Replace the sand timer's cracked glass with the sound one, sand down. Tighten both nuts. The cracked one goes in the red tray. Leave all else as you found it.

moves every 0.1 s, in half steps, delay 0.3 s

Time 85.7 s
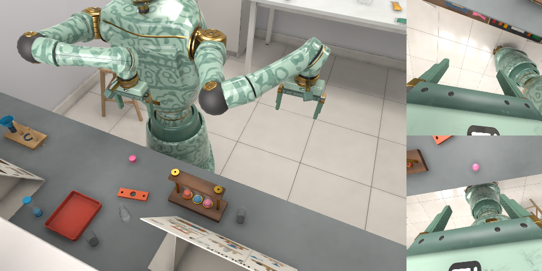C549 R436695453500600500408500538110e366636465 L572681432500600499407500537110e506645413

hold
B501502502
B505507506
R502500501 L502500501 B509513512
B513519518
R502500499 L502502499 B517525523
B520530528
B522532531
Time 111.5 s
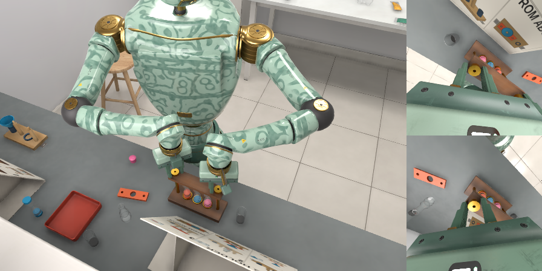C549 R472717400500600500591500541046e403662420 L507716382499600500400499501046e576655405

R499498502500550500500 L498500501501548498500
R500500500500594500500 L500500500500592500500
R500500500500616500500 L502498501500616500500e502526507
R500498500498620499500 L501498502500620500500
R500498500498618499500e499474496 L499500502502620501500
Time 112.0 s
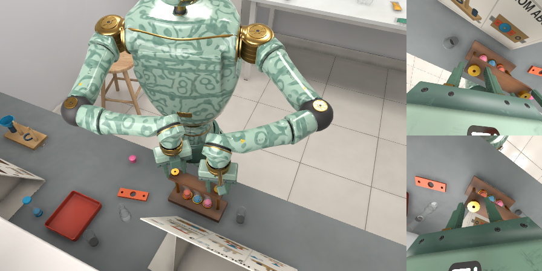C549 R472717400500600500600500508046e403659419 L507716382500600500406500535046e575657405

R499498502500618500500 L498500499500618500500
R499498502500620500500 L500500500500620500500
R500498500500620500500 L499498502501620498500
R500498500499620498500 L499498502501620498500e495526505
R500498500499620498500 L499500502500618500500
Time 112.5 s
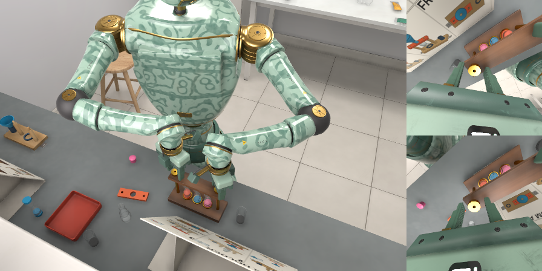C549 R472717400500600500553500415046e404651418 L507716382499600500488500599046e575663407

R499500502500620500500 L499500502500620500500
R499498502500618500500 L500498500500620500500
R500498500499618498500 L500500500500620500500
R500498500499620498500 L500500500501620498500e492528508
R499500502501620498500 L499500502501620498500
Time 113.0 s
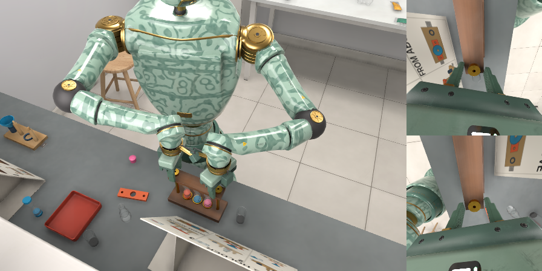C549 R472717400500600500448499415046e405642417 L507716382500600500584500555046e574669408

R499498502501618498500e508474500 L499498502502618501500
R500498500498618499500 L499498502502618501500
R500498500498620499500 L500500500500618500500
R500498500499620498500 L500500500500618500500e487530511
R498498499499612498496 L499500502500612500496
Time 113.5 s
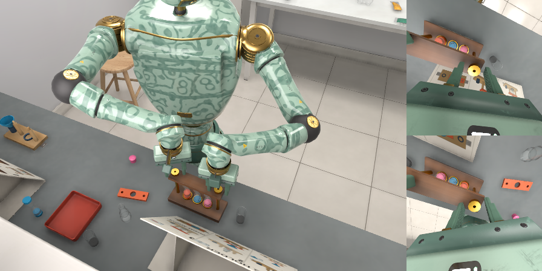C549 R472717400500600499402500519046e408634417 L507716382500600501581500441046e572675410

R498500501501576498500 L499500502500578500500
R499500502500540500460 L499500502500540500460
R502498501500514500460 L500498500500514500460
R502498501500504500490 L499498502500504500490
R500498500500500500490 L499498502500500500490
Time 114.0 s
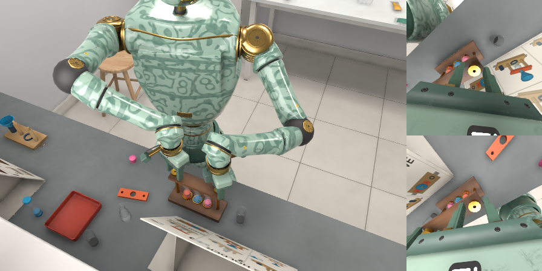C549 R472717400500600500437500578026e412627417 L507716382500600500524500403026e570681412

R500498500500498500490 L499498502500500500490
hold
hold
hold
hold
R502498501500452500500 L500498500500450500500
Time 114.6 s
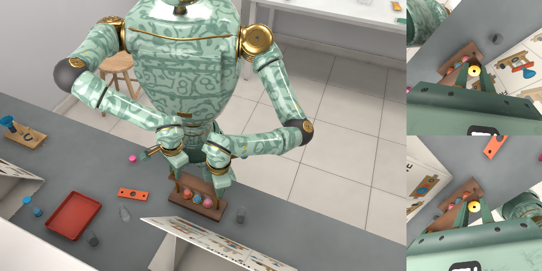C549 R472717400500600500438500579025e412627417 L507716382500600500522500403025e570681412

R502498501500402500500 L500498500500402500500e508480492
R502498501502380501500 L500498500498380499500
R499498502501380502500 L499498502498380499500
R501498502501380502500 L499498502498382499500
R501498502501380502500 L499498502498382499500e508476492
R500498500501380502500 L502498501498380499500
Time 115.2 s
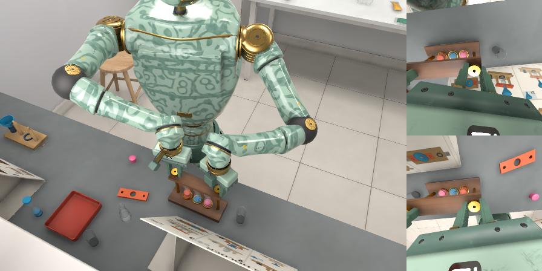C549 R472717400500600500401500512025e408634417 L507716382500600500585501447025e572676411

R500498500499382502500 L502498501498382499500
R499498502500382500500 L500498500500382500500
R499498504502380501500 L500498500500378500500e504480493
R499498502501380502500 L502498501498380499500
R501498502499380502500 L502498501498382499500
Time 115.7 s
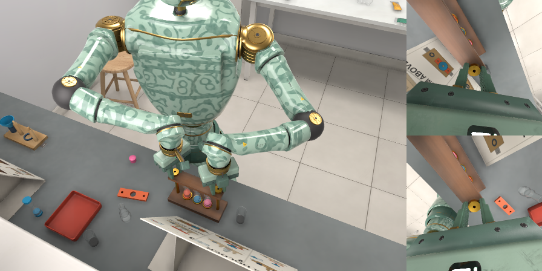C549 R472717400501600500444500417025e405643417 L507716382500600500586500551025e574668408

R501498502499380502500 L502498501498380499500
R501498502502380501500 L502498501498380499500
R501498502502382501500 L502498501498382499500
R501500502502380501500 L500498500498380499500e501484496
R501500502500380500500 L500498500498380499500
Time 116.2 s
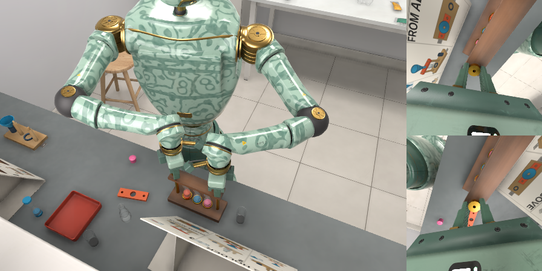C549 R472716400500600500549500413025e403651418 L507716382500600501493499600025e575662407

R501500502500380500500 L500498500498380499500
R502498501499380502500 L502498501498380499500
R502498501499386502500 L502498501498386499500
R502498501499422502500 L502498501498422499500
R502500501500460500521 L500498500498460499521
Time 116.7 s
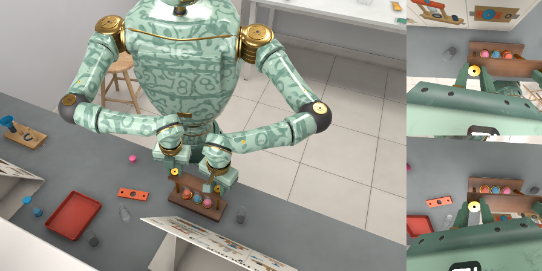C549 R472716400500600500600500504025e403659419 L507716382499600501408499539025e576657405

R502500501500486500500
L500498500501496498500
hold
R499498502500508500500 L499500502500508500500
R499498502500548500500 L501500502500550500500
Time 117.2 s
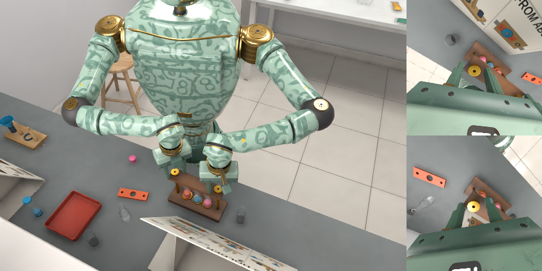C549 R472716400500600500591500541046e403662420 L507716382500600501400500501046e576655405

R500498500500592500500e499482496 L501498502500594500500
R500500500500616500500 L500498500500614500500
R499500502498620499500 L500500500500618500500
R499498502498618499500 L499500502500620500500e498528508
R500498500500620500500 L499500502500622500500
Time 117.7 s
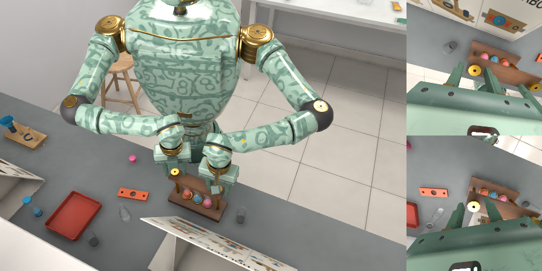C549 R472716400500600500599500486046e403658419 L507716382500600500416500555046e576657405

R500498500500620500500 L499500502501620498500
R500500500500620500500 L500500500501618498500
R499498502499618498500 L500498500500618500500
R499498502499618498500e503474497 L499498502502620501500e496526507
R500498500500618500500 L499498502500618500500
